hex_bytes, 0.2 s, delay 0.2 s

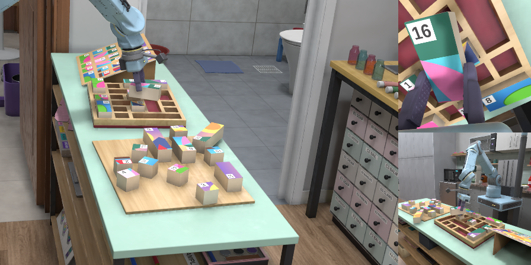R -116 659 1890, 24 97 -4, -16 -1 -99, 38. Base. Camera 763, 4 39 92, 100 -10 0

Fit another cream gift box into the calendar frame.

6CF5CB7BC87880F6738B2800800800
